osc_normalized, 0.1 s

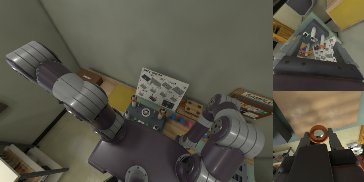R 219 -199 100, 1 -1 -100, -10 -99 0, 55. L 144 435 353, 25 -37 -90, 82 57 -1, 94. Base. Camera 2 31 987, 47 24 -85, 45 -89 0

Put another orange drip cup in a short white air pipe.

[0.035, 0.096, 0.102, -0.005, -0.004, 0.066, 0.05, 0.000, 0.000, 0.000, 0.000, 0.000, 0.000, -1.00, 0.000, 0.000, 0.000]
